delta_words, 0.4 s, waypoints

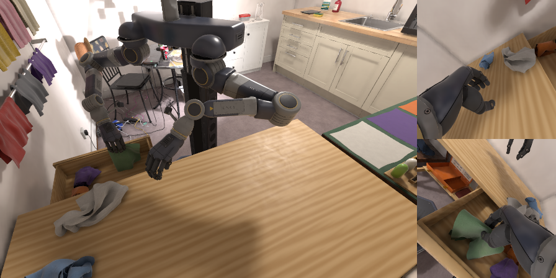R -438 654 668, 4 100 -4, 64 -5 -77, 0, tips 16 40 122, 21 55 125, 4 56 124, -12 52 122, -28 54 109. L -182 526 428, -18 97 -18, 68 26 69, 39, tips 14 -20 124, 21 -74 126, 4 -74 125, -13 -75 122, -28 -77 110. Base. Camera 1449, -2 67 74, 100 3 0

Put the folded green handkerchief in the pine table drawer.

R right 27 down 56 near 59 tipaway 0t501504499i500497499m500499500r500500500l500501500 L right 0 open 1t500500500i500500500m500500500r500501500l500500500 B500500500
